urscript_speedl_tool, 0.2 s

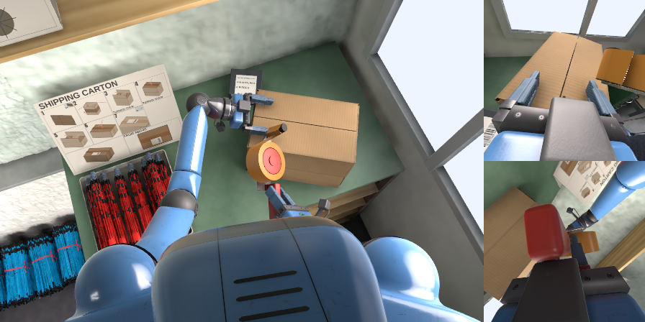R 92 1132 354, -47 31 82, -71 -69 -14, 26. L 84 1166 610, 95 32 0, 0 0 -100, 94. Base. Camera 1416, 0 93 37, 100 0 0

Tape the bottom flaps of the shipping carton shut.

speedl(in_tool([-0.196, -0.056, 0.008, 0.08, -0.53, 1.04]), a=5) # right
rq_move(255) # right
speedl(in_tool([0.000, 0.000, 0.000, 0.00, 0.00, 0.00]), a=5) # left
rq_move(0) # left
set_base([0.000, 0.000, 0.00])
